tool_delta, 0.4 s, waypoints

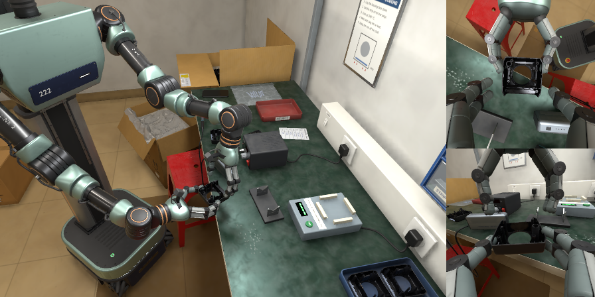R -55 712 609, 80 21 57, 58 1 -82, 73, tips 0 -48 145, 12 42 147, -12 41 146. L -17 668 635, -21 97 -14, -57 0 82, 92, tips 0 55 145, 12 -54 147, -12 -54 147. Camera 773, -1 64 77, 100 1 0

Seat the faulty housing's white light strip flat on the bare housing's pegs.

R500500500500500500486t500525497i500479497m500480497 L503500481500500500501t500500500i500499500m500499500
